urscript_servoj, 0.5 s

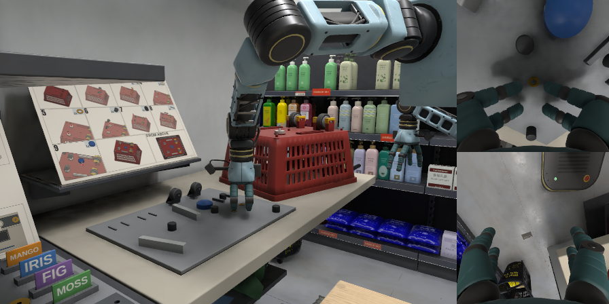R joints -11 14 7 126 17 -115 -87, 334 -301 47, 0 0 -100, 0 100 0, 112, tips 19 -66 131, 19 66 131, -19 66 131, -19 -66 131. L joints 70 90 -108 111 -106 55 -6, 326 427 9, 0 0 -100, 84 -54 0, 26, tips 19 21 109, 19 -21 109, -19 -21 109, -19 21 109. Torso joints 742. Base. Camera -363 887 303, 84 -51 -17, -52 -85 0
servoj([-0.1998, 0.2521, 0.1265, 2.1918, 0.2993, -2.0018, -1.5203]) # right
rq_move(0) # right
set_thumb([0.019, -0.066, 0.131]) # right
set_index([0.019, 0.066, 0.131]) # right
set_middle([-0.019, 0.066, 0.131]) # right
set_ring([-0.019, -0.066, 0.131]) # right
servoj([1.2178, 1.5626, -1.8842, 1.9314, -1.8425, 0.9548, -0.1114]) # left
rq_move(196) # left
set_thumb([0.019, 0.021, 0.109]) # left
set_index([0.019, -0.021, 0.109]) # left
set_middle([-0.019, -0.021, 0.109]) # left
set_ring([-0.019, 0.021, 0.109]) # left
set_torso([0.742])
set_base([0.000, 0.000, 0.0000])

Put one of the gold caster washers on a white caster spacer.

servoj([-0.1979, 0.2520, 0.1250, 2.1905, 0.2985, -2.0029, -1.5195]) # right
servoj([1.1987, 1.5386, -1.8955, 1.9059, -1.8522, 0.9222, -0.1031]) # left
rq_move(199) # left
set_thumb([0.019, 0.018, 0.109]) # left
set_index([0.019, -0.019, 0.109]) # left
set_middle([-0.019, -0.019, 0.109]) # left
set_ring([-0.019, 0.019, 0.109]) # left
set_base([0.000, 0.000, 0.0002])
